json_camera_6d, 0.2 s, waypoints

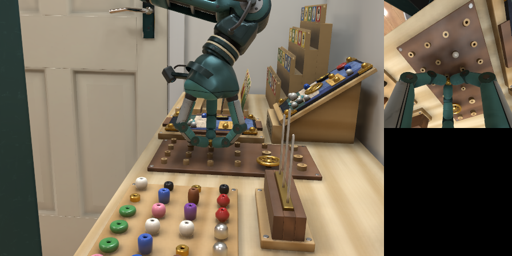R 33 33 726, -1 96 27, 89 -11 43, 9, tips 0 -13 136, 12 7 136, -11 6 136. Base. Camera 248, 2 -96 -27
{"arm": {"position": [0.033, 0.033, 0.726], "rotation": [-0.446, -0.247, 0.860, 0.895, -0.109, 0.433], "gripper": 0.009, "thumb": [0.000, -0.013, 0.136], "index": [0.012, 0.007, 0.136], "middle": [-0.011, 0.006, 0.136]}, "base": [0.000, 0.000, 0.000]}

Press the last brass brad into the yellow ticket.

{"arm": {"position": [0.037, 0.020, 0.741], "rotation": [-0.629, -0.217, 0.746, 0.777, -0.160, 0.609], "gripper": 0.005, "thumb": [0.000, -0.011, 0.135], "index": [0.010, 0.006, 0.135], "middle": [-0.008, 0.005, 0.134]}, "base": [0.000, 0.000, 0.000]}
